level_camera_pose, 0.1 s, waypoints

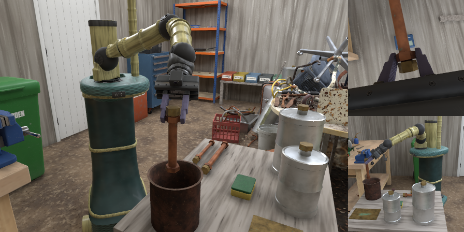R -3 180 538, -12 58 -80, 99 0 -15, 36. Camera 500, 0 31 95, 100 0 0
R499545385488558420599500485036

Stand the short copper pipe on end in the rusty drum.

R500564384488560421599500485000
